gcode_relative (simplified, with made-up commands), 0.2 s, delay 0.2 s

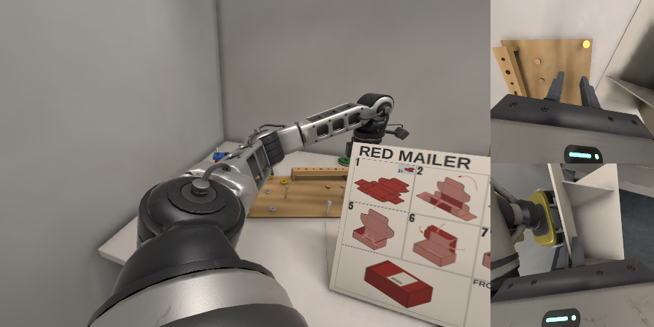R 241 -111 174, -46 35 -82, 87 0 -49, 3. L 517 425 103, 10 -6 -99, -50 -86 0, 31. Base. Head 74 29. Camera 66 87 404, 25 84 -48, 96 -28 0

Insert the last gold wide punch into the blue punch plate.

T1 G91 G1 X0.0 Y0.0 Z0.0 A0.0 B0.0 C0.0 S0.0
T2 G91 G1 X10.7 Y-11.1 Z-8.1
